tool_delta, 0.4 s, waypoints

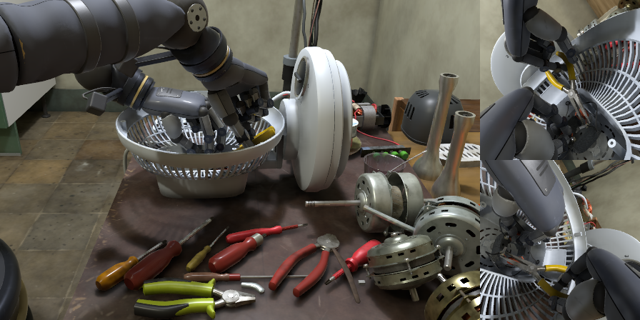R 20 289 632, 39 90 -19, 29 8 96, 0, tips 14 37 124, 16 57 126, 6 45 63, -10 43 56, -22 42 51. L -49 347 705, 40 92 3, -92 39 6, 0, tips 14 -39 122, 23 -49 124, 6 -58 125, -10 -41 60, -22 -40 55. Camera 396, 1 45 89, 100 -2 0

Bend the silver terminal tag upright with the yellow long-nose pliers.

R500502500498498498500t505520492i503481492m500500500r500499500l501499501 L499507513497500500500t502501501i500501500m500506498r500500500l500500500
